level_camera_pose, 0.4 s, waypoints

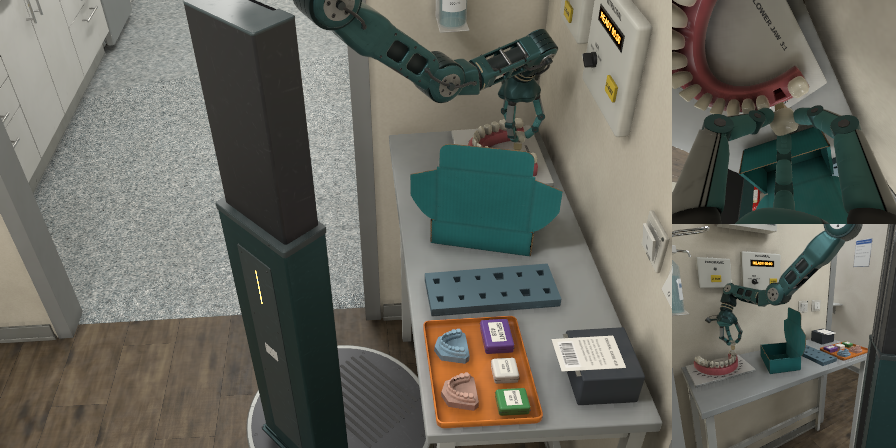R 382 1008 1540, 4 98 -17, 41 -17 -89, 27, tips 0 -22 152, 18 11 152, -19 11 152. Base. Camera 1135, -5 63 77, 100 7 0
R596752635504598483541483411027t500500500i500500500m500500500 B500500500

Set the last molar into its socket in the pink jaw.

R596756635503598482542482411012t500515493i482490490m519486489
